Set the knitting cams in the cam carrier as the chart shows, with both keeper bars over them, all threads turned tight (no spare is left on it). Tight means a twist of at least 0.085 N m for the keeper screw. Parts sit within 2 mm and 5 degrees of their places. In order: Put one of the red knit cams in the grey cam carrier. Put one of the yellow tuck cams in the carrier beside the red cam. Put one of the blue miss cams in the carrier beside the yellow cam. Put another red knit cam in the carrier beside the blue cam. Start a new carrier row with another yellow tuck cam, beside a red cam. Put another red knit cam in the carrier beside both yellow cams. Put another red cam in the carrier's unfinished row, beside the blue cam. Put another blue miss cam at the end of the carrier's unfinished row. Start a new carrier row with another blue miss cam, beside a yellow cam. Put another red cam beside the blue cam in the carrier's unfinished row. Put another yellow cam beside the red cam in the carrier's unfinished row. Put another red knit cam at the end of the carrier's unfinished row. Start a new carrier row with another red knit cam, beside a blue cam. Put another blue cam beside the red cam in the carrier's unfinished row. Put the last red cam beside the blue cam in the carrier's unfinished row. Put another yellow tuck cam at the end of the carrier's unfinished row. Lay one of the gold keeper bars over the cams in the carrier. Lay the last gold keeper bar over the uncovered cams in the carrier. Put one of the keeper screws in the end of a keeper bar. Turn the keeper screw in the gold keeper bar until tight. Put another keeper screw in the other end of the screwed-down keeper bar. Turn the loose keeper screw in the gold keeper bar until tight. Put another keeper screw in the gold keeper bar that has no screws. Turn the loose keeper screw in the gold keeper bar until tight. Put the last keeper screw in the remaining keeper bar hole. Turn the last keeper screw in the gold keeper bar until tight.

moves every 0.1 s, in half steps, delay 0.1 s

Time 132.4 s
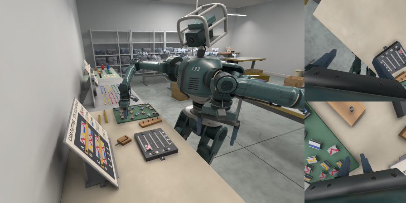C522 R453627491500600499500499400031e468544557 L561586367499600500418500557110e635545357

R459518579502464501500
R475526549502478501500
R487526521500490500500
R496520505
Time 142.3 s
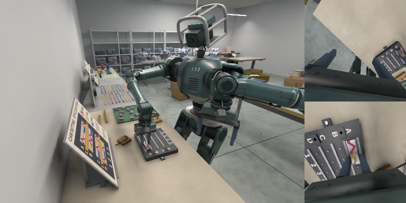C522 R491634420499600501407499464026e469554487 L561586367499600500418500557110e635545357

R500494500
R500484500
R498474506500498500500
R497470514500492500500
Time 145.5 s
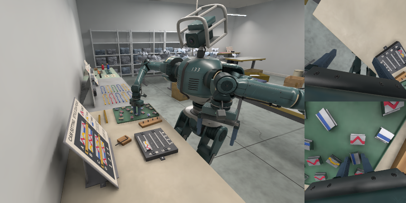C522 R470639520500600500580500440034e490550584 L561586367499600500418499557110e635546357

hold
hold
hold
hold
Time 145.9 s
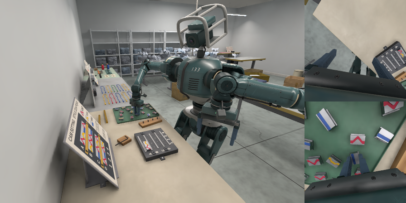C522 R471638520500600500580500440022e490550584 L561586367499600500418500557110e635546357

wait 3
R500488500
R501474498500502500500
R501452492500506500500
R503440478500514500500
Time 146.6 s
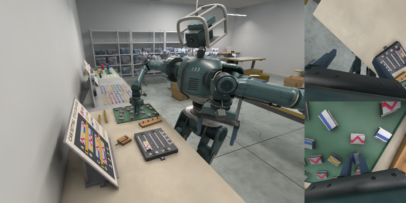C522 R471636520500600500579500439021e491550585 L561586367499600500418500557110e635546357

R511452442500538500500
R518476407501562498500
R521492385499574497500
R524498377498580499500
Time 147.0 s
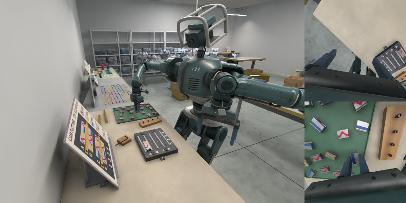C522 R473626508500600501560500420021e483547578 L561586367499600500418500557110e635546357

R527500374498586499500
R527500368498590499500
R526500365498590499500
R526500363498590499500
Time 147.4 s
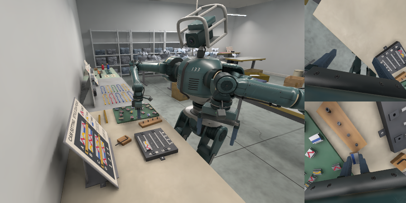C522 R478626480500600500501500400021e465547550 L561586367499600500418500557110e635546357

R524500365498592499500
R524500365498592499500e494514359
R523500367500590500500e507512365
R523498375500586500500
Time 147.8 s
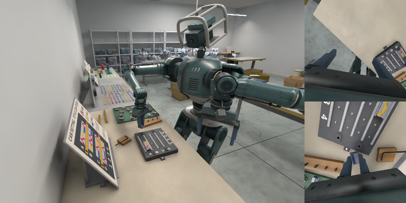C522 R484626451500600500438500422021e460551519 L561586367499600500418500557110e635546357

R518502403497566501500
R511508436497542501500
R502512469499522502500
R497514491500510500500
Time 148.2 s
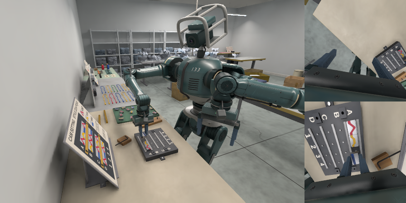C522 R488627429499600501408499462021e465555497 L561586367499600500418500557110e635546357

R498510499
hold
hold
R500504500
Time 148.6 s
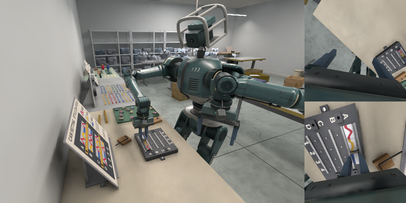C522 R488629428499600501407499464021e465556497 L561586367499600500418500557110e635546357

R497510501
R498514499
R501516498
R501514498
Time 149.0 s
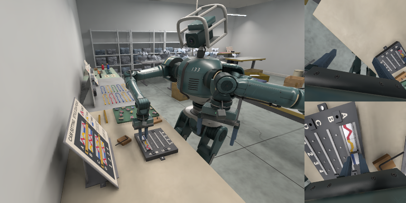C522 R488631428499600501407499464021e465557497 L561586367499600500418500557110e635546357

R500510500
R500508500
R500506500
hold
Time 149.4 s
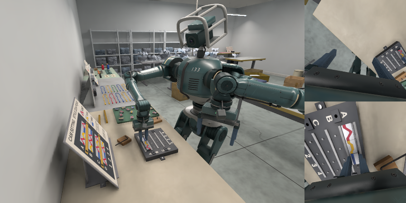C522 R488633428499600501407499464021e465558496 L561586367499600500418500557110e635546357

R500502500
hold
hold
R500502500500500500510
R500502500500498500505
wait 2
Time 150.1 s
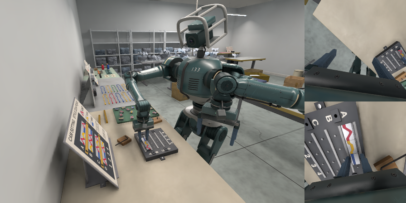C522 R488634428499600501407499463028e466558496 L561586367499600500418500557110e635546357

R500494500
R500484500
R499474504500504500500
R497470508500510500500
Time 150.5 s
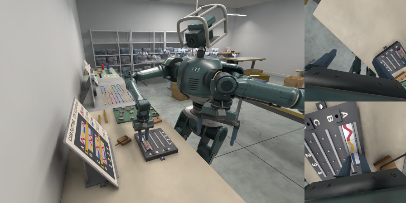C522 R488632428499600501407499463026e465557496 L561586367499600500418500557110e635546357

R493476521500526500500
R486490544500552500500
R479498563500572500508
R476500572501584498500
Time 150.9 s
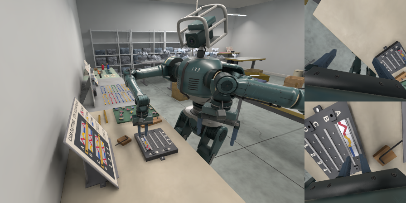C522 R486627433499600501401499484026e463555502 L561586367499600500418499557110e635546357

R475500574501590498500
R475502576500592500500
R475502576500592500500e498498583
R475500576501592498500e503494581
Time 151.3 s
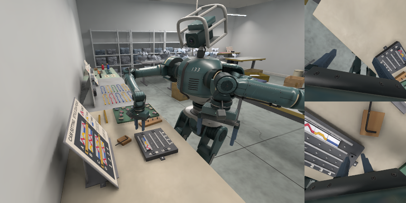C522 R481627449499600500412499548034e461556519 L561586367499600500418499557110e635546357

R475500576503592499500
R474500578503592499500
R474500578500592500500
R475500576500590500500
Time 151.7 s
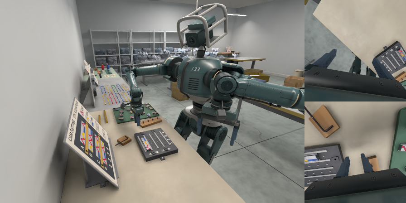C522 R475627468500600500472500596034e463555543 L561586367499600500418499557110e635545357

R475500576500590500500
R475500576503592499500e530490575
R475500576503592499500e534490570
R473500575500592500500e540492570
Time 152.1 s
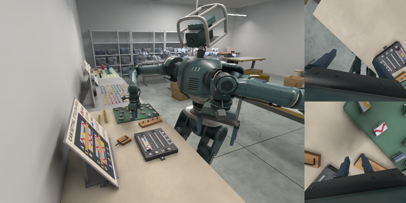C522 R470627483500600500532500595034e468555556 L561586367499600500418499557110e635546357

R475502576500590500500e543492567
R475500576502590501500e542488558
R478506566502580501500
R483518551500560500500
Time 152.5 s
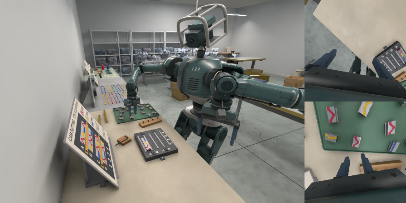C522 R464628500500600500585500553034e477552571 L561586367499600500418499557110e635546357

R489526532500538500500
R495526515500518500500
R499520504
R500510500
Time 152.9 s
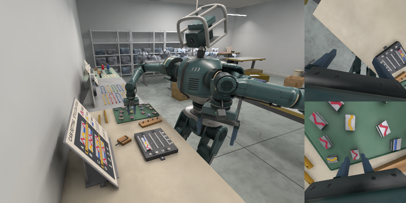C522 R462632507500600500597500523034e481553576 L561586367499600500418500557110e635546357

hold
hold
R499510497500502500500
R499520496501506498500
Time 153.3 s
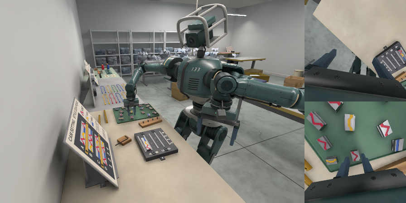C522 R462633507500600500597500523034e481553575 L561586367499600500418500557110e635546357

R501524496
R501522498
R500514500
hold
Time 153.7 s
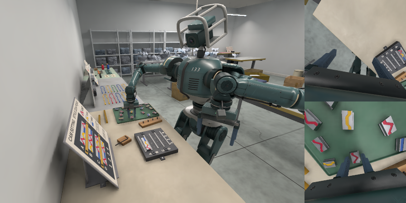C522 R462638507501600500598499521034e480554573 L561586367499600500418500557110e635546357

hold
R500498500499500502478
hold
R500500500500500500500
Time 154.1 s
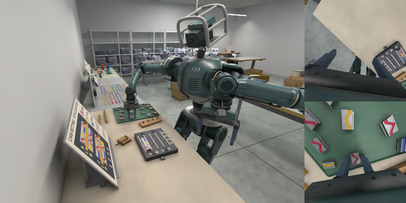C522 R462639507500600500598500521034e480555573 L561586367499600500418500557110e635546357

hold
hold
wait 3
R500490500
R500474500
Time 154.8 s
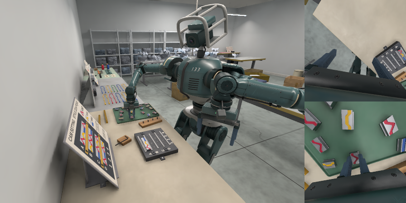C522 R462638507500600500598500521021e480555574 L561586367499600500418500557110e635546357

R501450496500494500500
R503436491500486500500
R509450473500464500500
R514474456500442500500
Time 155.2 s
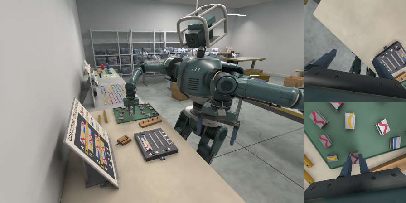C522 R462629506500600500597500526021e481552575 L561586367499600500418500557110e635546357

R517492442500426500500e464504456
R518498439500418500500e461504447
R521500437500416500500e461500445
R521500437500416500500
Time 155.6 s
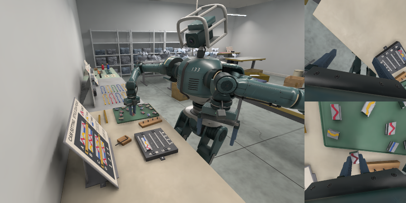C522 R466626493500600500565500576021e472553564 L561586367499600500418500557110e635545357

R521500437500414500500
R521498437498414499500
R520498439497416501500
R520500439499416502500
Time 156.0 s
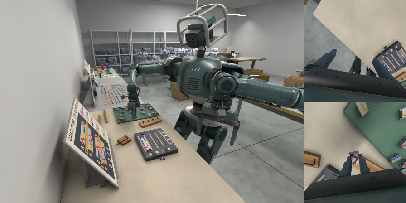C522 R471626479501600501506499600021e466554550 L561586367499600500418500557110e635545357

R521500437500414500500e477498429
R521500437500414500500e480496432
R521498437497416501500e485496430
R520498439498416499500
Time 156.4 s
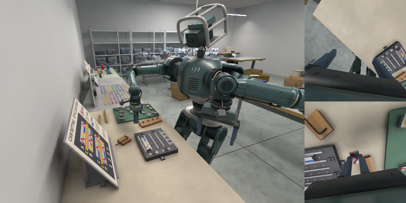C522 R475626467500600501451499587021e462554539 L561586367499600500418500557110e635546357

R520498439500414500500
R519500437499414502500
R521500437499416502500
R521500437500416500500
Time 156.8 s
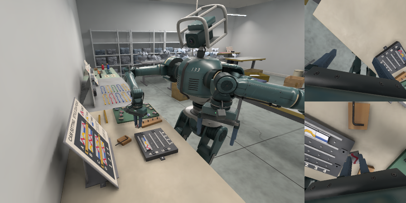C522 R479626454499600501409499540021e460554524 L561586367499600500418500557110e635546357

R520498439498418499500
R518500445497422501500
R514504458497442501500
R507508473500464500500
